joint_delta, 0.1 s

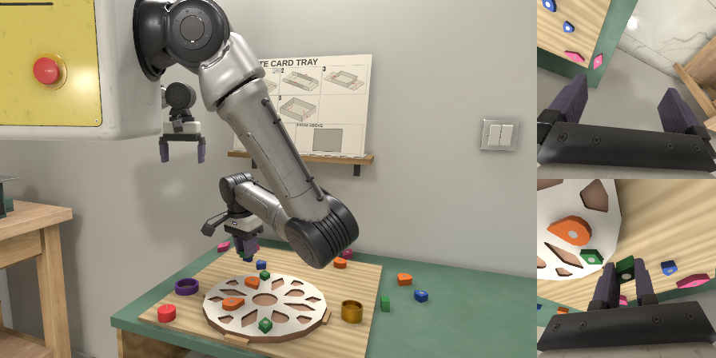R joints -4 35 -26 120 19 -96 75, 340 -271 939, 13 -11 -98, 63 78 0, 22. L joints 73 7 -82 97 74 -98 88, 442 -76 1166, 0 0 -100, 0 100 0, 94. Torso joints 551. Base. Camera -552 -378 1290, 98 6 -18, 6 -100 1

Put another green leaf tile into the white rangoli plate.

R434491490556449488564478 L500500500500500500500500 B500500500
